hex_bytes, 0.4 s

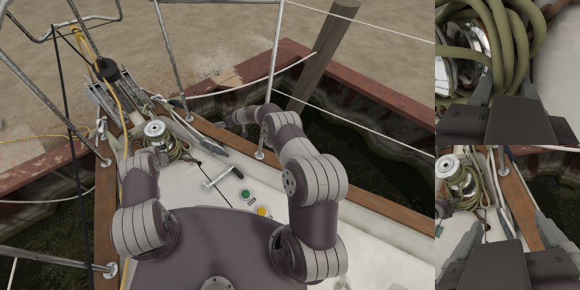R 35 696 620, -48 72 50, 72 0 69, 94. L -344 1005 571, -20 80 57, 26 60 -75, 48. Camera 1059, 0 83 55, 100 0 0

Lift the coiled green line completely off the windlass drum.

80180080B8008008000008047787527F87FF807978
